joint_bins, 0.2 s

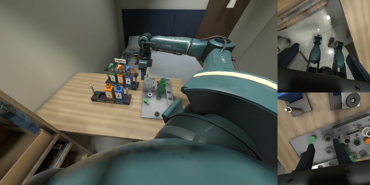R joints 100 78 -99 99 -88 89 -11, 422 -439 194, 1 1 -100, 52 -85 0, 44. L joints 155 26 -132 120 -39 67 -119, 334 112 331, 0 0 -100, 0 -100 0, 110. Torso joints 415. Base. Head -45 45. Camera 87 -58 545, 50 -50 -71, -71 -71 0

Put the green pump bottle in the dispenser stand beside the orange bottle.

128 150 132 127 126 132 127 101 128 128 128 128 128 128 128 255 128 128 128 128 128 128
